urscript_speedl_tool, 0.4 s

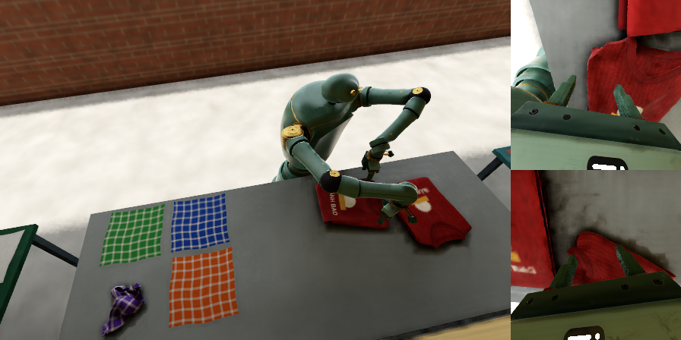R 557 1052 539, 1 100 2, -83 2 -55, 71. L 539 1062 797, 0 100 -3, -6 -3 -100, 70. Base. Camera 1955, -3 78 62, 100 4 0

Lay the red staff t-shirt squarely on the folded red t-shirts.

speedl(in_tool([-0.005, -0.016, 0.010, 0.08, -0.06, -0.64]), a=5) # right
rq_move(89) # right
speedl(in_tool([0.018, 0.004, 0.006, -0.07, -0.01, 0.00]), a=5) # left
rq_move(93) # left
set_base([0.000, 0.000, 0.000])
